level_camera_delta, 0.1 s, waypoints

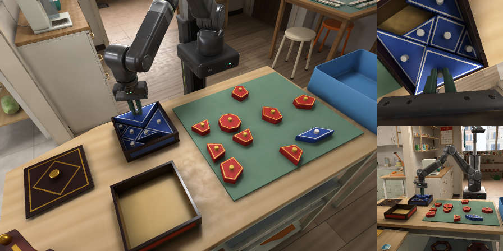R -227 547 612, 0 100 0, -100 0 -7, 13. Base. Camera 616, -4 72 69, 100 6 0

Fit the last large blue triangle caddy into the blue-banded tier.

R500510500500501500487 B500501500
